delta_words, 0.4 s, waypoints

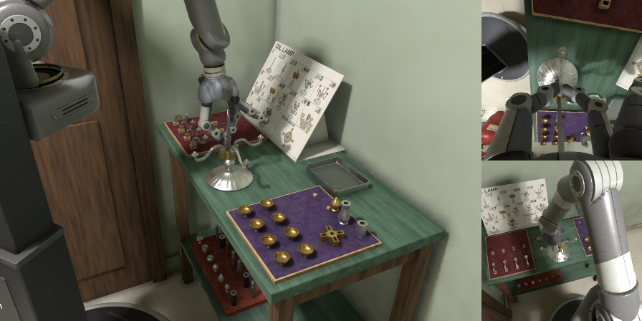R -54 579 1124, 10 99 -3, 87 -7 48, 0, tips 0 -14 175, 30 125 157, 0 8 177, -30 127 155. Base. Camera 712, 0 51 86, 100 1 0

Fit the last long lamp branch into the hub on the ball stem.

R down 5 tipaway 0t500516492i500502499m500474486r500501499 B500500500
